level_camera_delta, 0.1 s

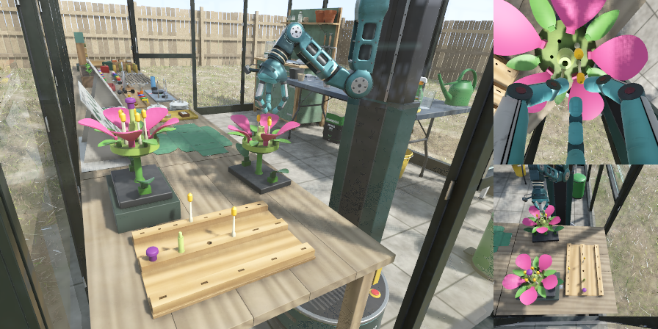R 89 246 1013, 0 100 3, 81 -2 59, 22, tips 0 -19 151, 18 10 151, -16 9 152. Base. Camera 509, 2 41 91, 100 -4 0

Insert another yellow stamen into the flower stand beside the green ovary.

R484495455498494498505t500498500i501501500m497502500
